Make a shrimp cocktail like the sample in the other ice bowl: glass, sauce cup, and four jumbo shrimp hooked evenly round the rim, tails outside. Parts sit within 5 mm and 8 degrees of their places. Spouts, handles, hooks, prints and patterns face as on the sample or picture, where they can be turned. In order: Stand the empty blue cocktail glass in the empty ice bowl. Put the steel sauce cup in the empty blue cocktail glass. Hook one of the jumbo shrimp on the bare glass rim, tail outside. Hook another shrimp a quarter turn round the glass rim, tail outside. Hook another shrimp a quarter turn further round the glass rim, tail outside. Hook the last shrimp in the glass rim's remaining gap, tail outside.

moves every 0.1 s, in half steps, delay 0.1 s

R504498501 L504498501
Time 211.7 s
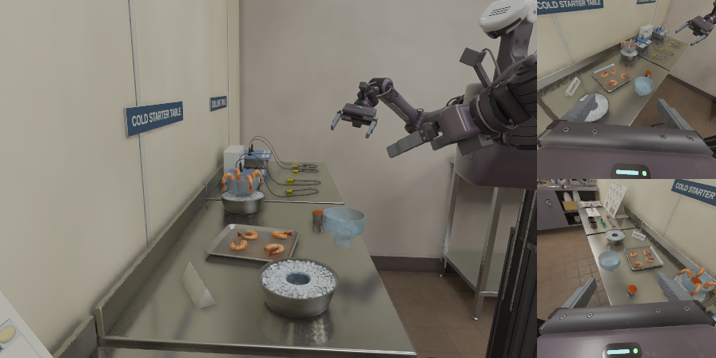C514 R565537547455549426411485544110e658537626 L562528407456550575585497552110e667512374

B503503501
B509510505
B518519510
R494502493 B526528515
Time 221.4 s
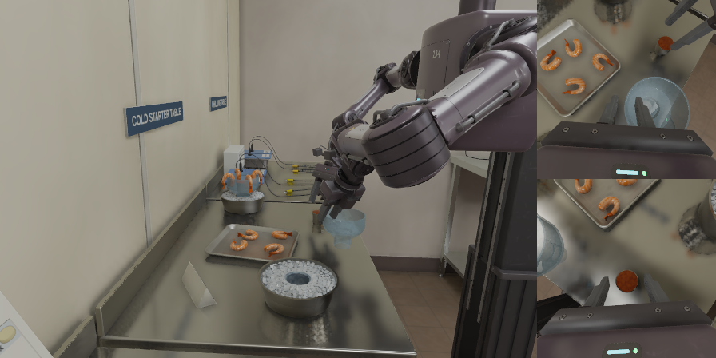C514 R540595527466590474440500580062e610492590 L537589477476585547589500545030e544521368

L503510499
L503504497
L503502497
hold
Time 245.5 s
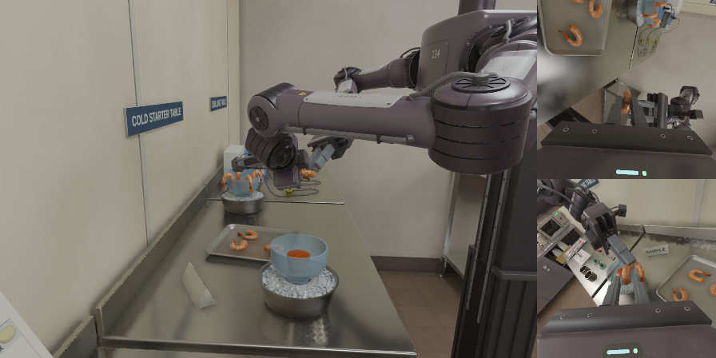C514 R524548456450550429439537570022e571496579 L515551451532545583495413549015e555511348

R489516543507522488500 L500504494496506516500
R478528534510526485500 L498506488496508522500
R469536529511528483500 L497508481493510527500
R467540528511528483500 L497510480491512533500
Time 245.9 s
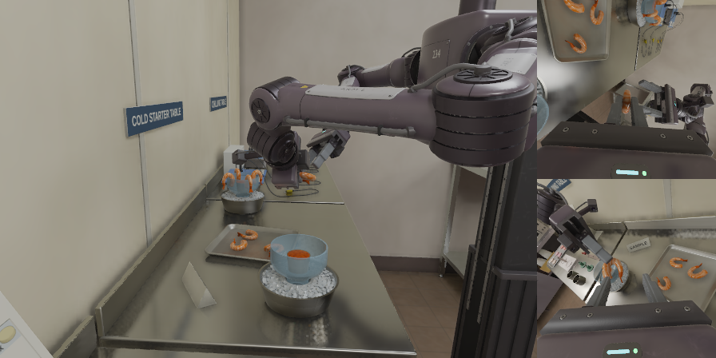C514 R521552465444559442456538581057e574495581 L514552449530551580509415551015e555509348

R467542530510528485500 L499510480492512536500
R464544531510530485500e452494470 L500510478493512534500
R463548533511530483500 L499512476491514533500
R459548531510528485500 L497512475491514533500
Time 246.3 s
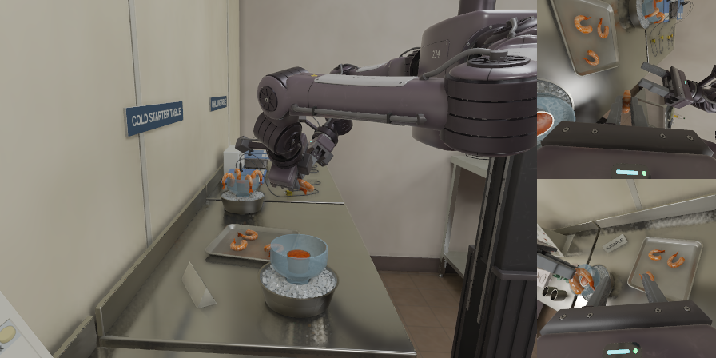C514 R512562472441570460480536591057e565494576 L514555444523563574535424555015e557506345

R459550531510528485500 L494512476493512534500
R459552531511528483500 L496510477493512534500
R459552531509530482500 L497510475493512534500
R460552529509530482500 L497512475491512533500
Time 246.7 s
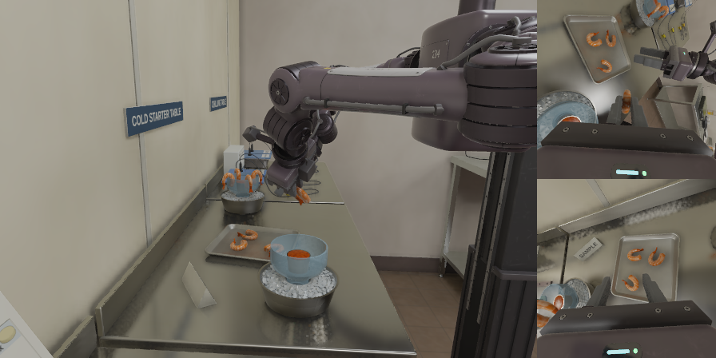C514 R502574478444580478504529596057e556496568 L512557439512572568558439554015e560503342

R460550529511528483500 L497512475491514533500
R460548529510528485500 L496508477493514534500
R465546529510528485500 L496508477493512534500
R468544526510528485500 L496508479493512534500
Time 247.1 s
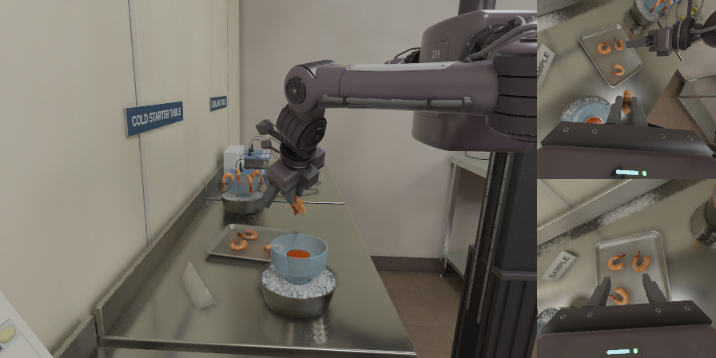C514 R493585485452588496528520594057e549500558 L511560433499578563577460550015e565501338

R471540525510528485500 L497508481491512533500
R475536524509526484500 L496508483492512531500
R481528520508524486500 L495504485493510529500
R487522516506520490500 L498502488494510526500
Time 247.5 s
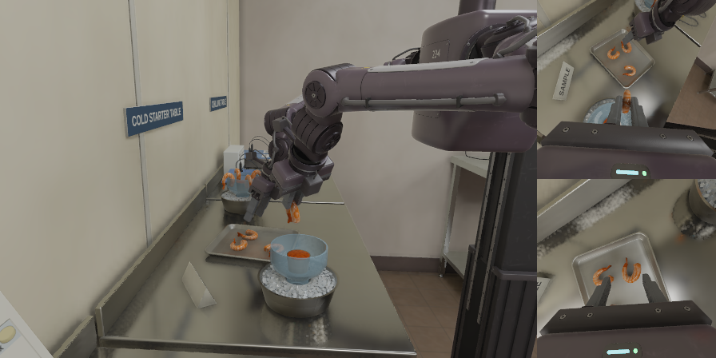C514 R486594490464592511549508587057e543504546 L509562428485580559588484545015e571499335

R491514512506516491500 L501502492496508520500
R494508510505512493500 L500502494496506516500
R497506507504508495500 L501500498497504512500
R500504506 L500498500499502508500
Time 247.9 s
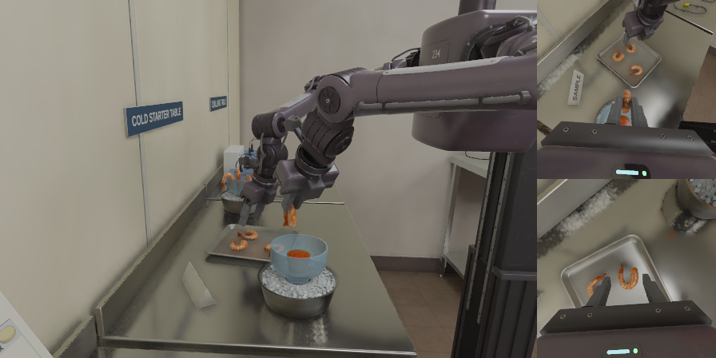C514 R484597492471594519559501581057e540506539 L508563426477579557592498540015e575498333

R503500503500502500500
R503498503
hold
hold
hold
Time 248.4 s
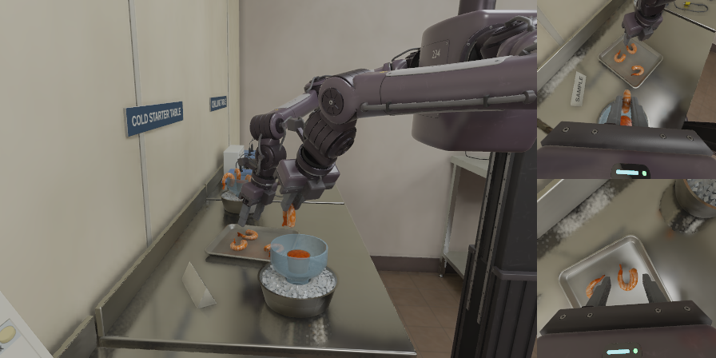C514 R484598492472594520560501580057e540506537 L508563426475578557592500539015e576498332

hold
hold
R501498503
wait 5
R504498501
hold
hold
R501504503 L503508503
R501510503 L502518505
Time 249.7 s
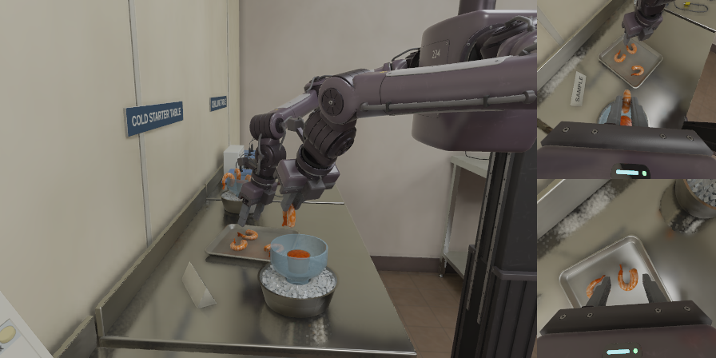C514 R484598492472594520560501580057e540506537 L508563426475578557592500539015e576498332

R503516503503500499500 L502528505
R505522504 L502534505
R504524501 L502534505
R504520501 L502532505
